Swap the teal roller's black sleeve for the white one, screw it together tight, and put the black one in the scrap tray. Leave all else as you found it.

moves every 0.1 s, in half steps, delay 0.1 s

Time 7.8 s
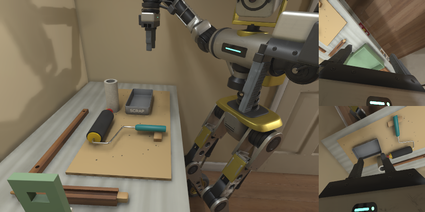C529 R491534433500600500480500402051e509482503 L542534292487599499563507423110e619491305

L520546469506466517500e547554485
L513552476508468517500e544562485
L502560484511470520500e535570485
L489564497513470521500
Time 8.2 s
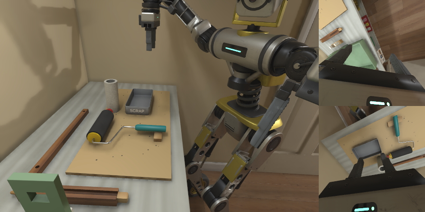C529 R491534433500600500480500402051e509482503 L545545287474597501578521441110e628505302

L473564513515474521500
L455562531520478523500e500590483
L439558549521482524500e486590483
L427550566518490524500e472592486
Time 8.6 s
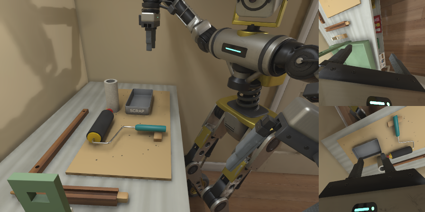C529 R491534433500600500480500402051e509483503 L535559293457590508581543460110e629525298

Re496504501 L420540579515500521500e455586488
L416530589514510517500e436580490
L417522596507520513500e419570492
L421516603500528508500e411552495
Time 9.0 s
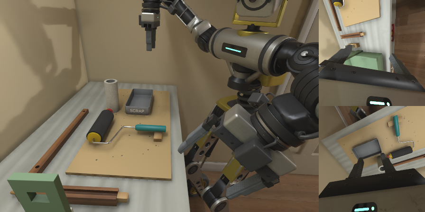C529 R491534433500600500480500402051e509483503 L517566312447582520572556460110e615543296

L424508608494532508500e400538501
L427498614489534508500e394528506
L434488618482536510500e391512512
L443480618477538511500e391496518
